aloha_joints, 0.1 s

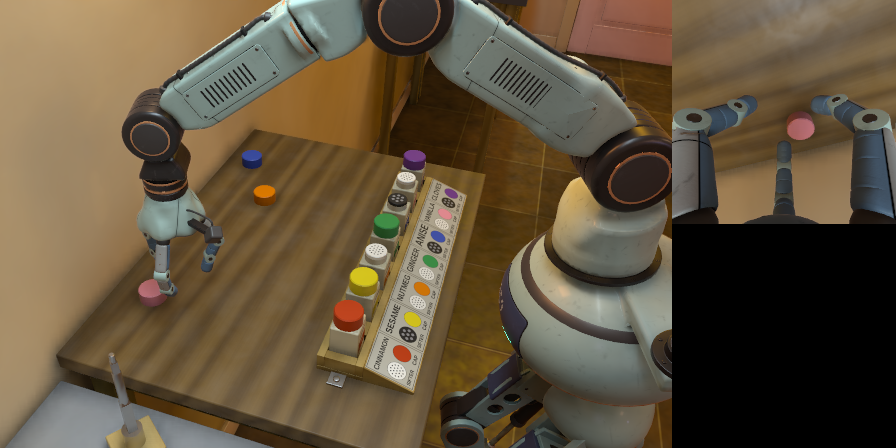R joints -4 45 73 0 56 -21, 599 45 917, -1 0 -100, 91 42 -1, 62, tips 0 -39 146, 34 20 146, -34 20 147. Torso joints 289. Base. Camera 351 750 1570, 1 -79 -61, -100 -5 4
[-0.071, 0.789, 1.270, -0.005, 0.969, -0.360, 0.44, 0.000, -0.039, 0.146, 0.034, 0.020, 0.146, -0.034, 0.020, 0.147, 0.289, 0.000, 0.000, 0.000]

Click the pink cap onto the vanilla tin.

[-0.063, 0.904, 1.069, -0.007, 1.041, -0.315, 0.44, 0.000, -0.039, 0.146, 0.034, 0.020, 0.147, -0.034, 0.020, 0.147, 0.289, 0.000, 0.000, 0.000]
